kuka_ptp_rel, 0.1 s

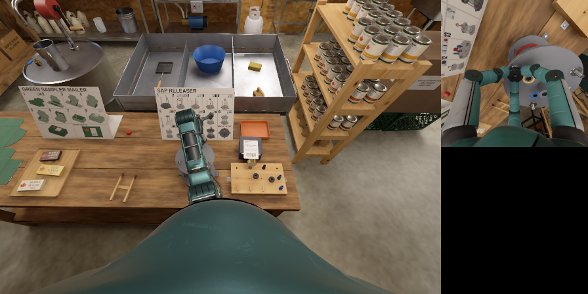R joints -17 27 85 -8 -73 -168, 575 131 202, 0 0 -100, -100 -7 0, 22, tips 0 -19 150, 18 11 151, -15 8 151. Torso joints 819. Base. Head 1 57. Camera 98 2 900, 54 1 -84, 3 -100 0

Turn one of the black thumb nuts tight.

PTP_REL {A1 0.00, A2 -0.04, A3 0.09, A4 0.01, A5 -0.04, A6 -0.01}
GRIP(6.8)
